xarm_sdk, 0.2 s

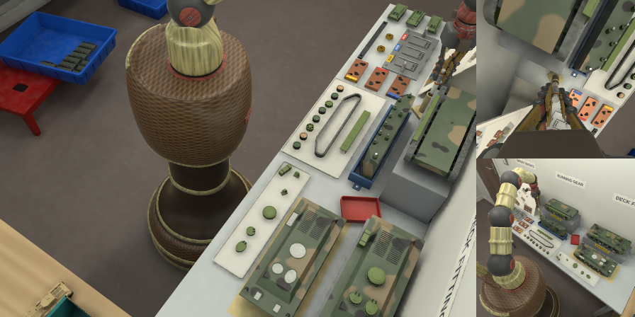R 753 268 177, 1 0 -100, -96 -26 -1, 14. Base. Camera 485 -887 1089, -20 56 -80, 94 33 0
arm.set_servo_cartesian([752.5, 268.2, 177.3, -179.5, -0.4, -74.8])
arm.set_gripper_position(91)
base.move(0.0, 0.0, 0.0)

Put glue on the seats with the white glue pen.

arm.set_servo_cartesian([744.7, 262.0, 230.3, -179.6, -0.4, -74.8])
arm.set_gripper_position(81)
base.move(0.1, 0.2, 0.0)
